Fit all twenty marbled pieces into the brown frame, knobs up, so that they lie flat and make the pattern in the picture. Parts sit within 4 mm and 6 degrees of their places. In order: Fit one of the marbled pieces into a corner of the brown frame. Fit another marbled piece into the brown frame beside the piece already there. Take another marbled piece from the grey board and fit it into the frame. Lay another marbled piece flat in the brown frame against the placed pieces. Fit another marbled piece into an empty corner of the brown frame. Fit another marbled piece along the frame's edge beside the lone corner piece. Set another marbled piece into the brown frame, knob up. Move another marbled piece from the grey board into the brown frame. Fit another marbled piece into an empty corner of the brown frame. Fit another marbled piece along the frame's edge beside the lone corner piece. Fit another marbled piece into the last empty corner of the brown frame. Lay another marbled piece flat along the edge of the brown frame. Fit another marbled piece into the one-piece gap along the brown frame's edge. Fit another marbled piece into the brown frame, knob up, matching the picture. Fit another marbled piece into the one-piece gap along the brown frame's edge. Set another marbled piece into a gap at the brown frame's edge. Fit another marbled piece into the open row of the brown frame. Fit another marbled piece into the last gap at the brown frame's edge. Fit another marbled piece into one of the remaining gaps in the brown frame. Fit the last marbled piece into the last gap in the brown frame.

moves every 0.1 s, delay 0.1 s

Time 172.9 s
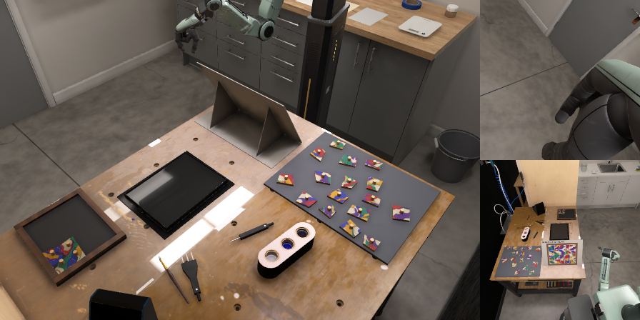C544 R444719658500600500406500534017t519531649i520582650m508553589r487548580e531712693

B454502459
B455502462
B458501464
B460501466
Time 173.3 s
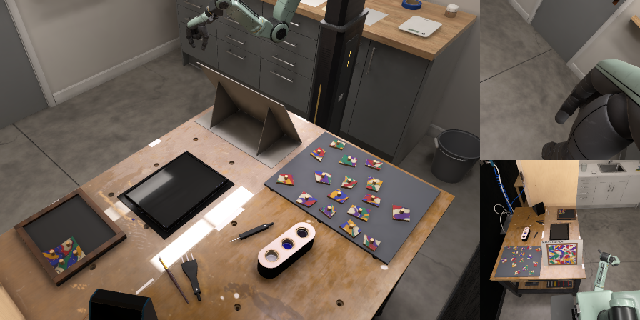C544 R455719665500600500411500546017t519531649i520582650m508553589r487548580e546712688

B462501467
B465501469
B468501472
B470501474
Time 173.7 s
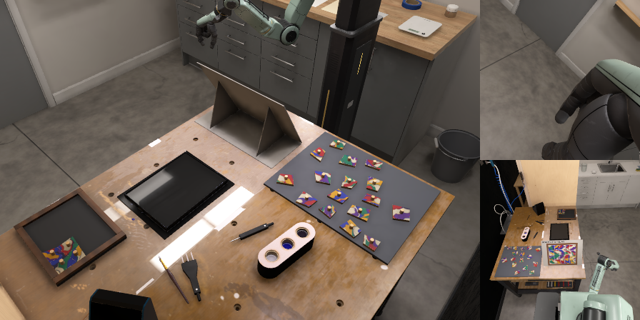C544 R464719669500600500417499555017t519531649i520582650m508553589r487548580e557712682

B473501477
B475500479
R500500500 B478500482
R500500499 B481500483
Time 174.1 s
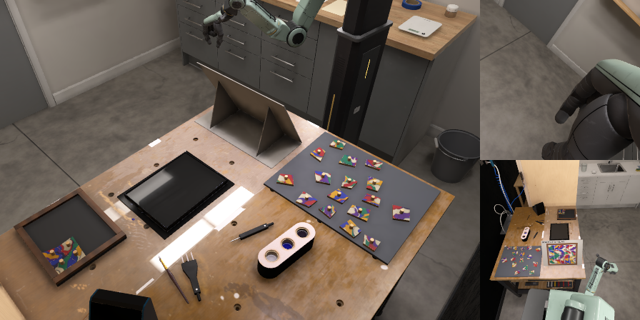C544 R471719671500600500421499561017t519531649i520582650m508553589r487548580e564712677

B484500485
B487500487
B490500489
B492500491
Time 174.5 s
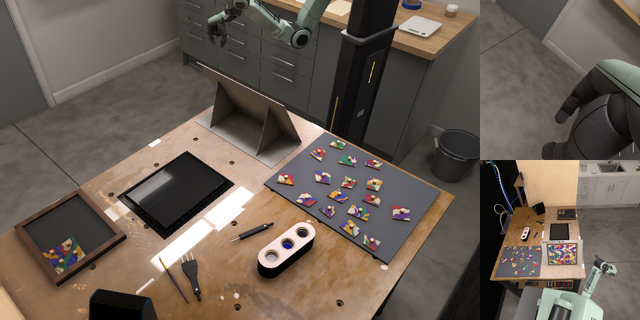C544 R475719671500600500423499564017t519531649i520582650m508553589r487548580e568712675

B495500494
hold
B496500500
B489500504
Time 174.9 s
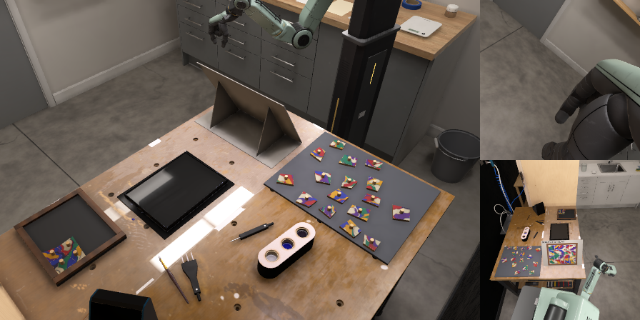C544 R476719671500600500424500565017t519531649i520582650m508553589r487548580e569712673

B481500511
B473500517
B466499522
R501499498 B460499525
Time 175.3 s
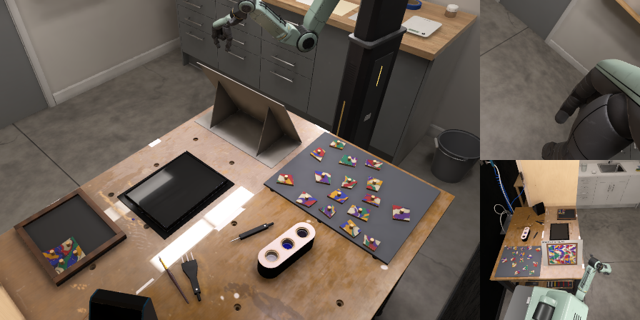C544 R483719656500600500421500562017t519531649i520582650m508553589r487548580e576712662

B454499526
B449498529
B445498532
B442498532
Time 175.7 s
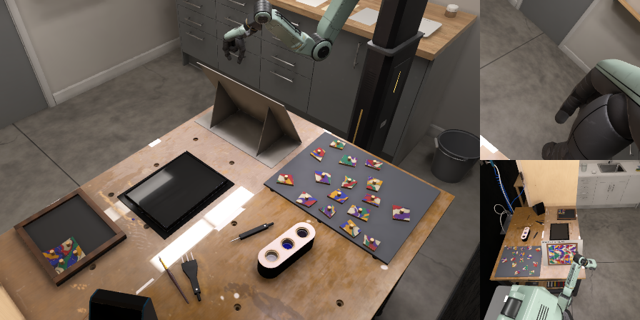C544 R499719626500600500416500554017t519531649i520582650m508553589r487548580e591712641

B440498533
R500500500 B439498534
B439498533
B440498533
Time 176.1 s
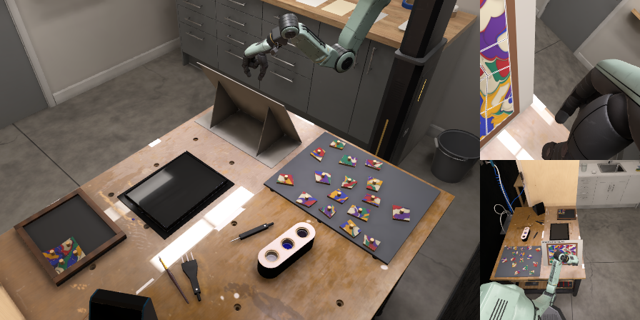C544 R521719592500600500411500545017t519531649i520582650m508553589r487548580e612712616

B442498531
B446498529
B450498527
B455498523
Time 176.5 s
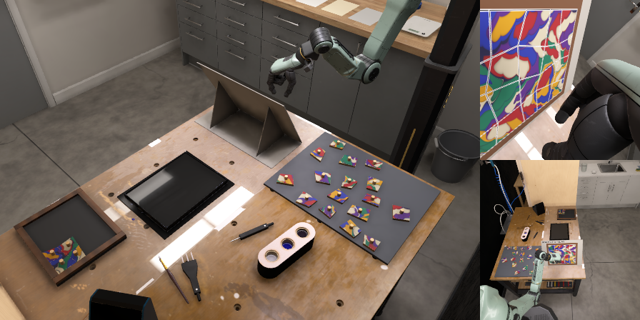C544 R545719563499600500407499537017t519531649i520582650m508553589r487548580e632712596

B461499519
B467499516
R499500502 B474499514
B482499509
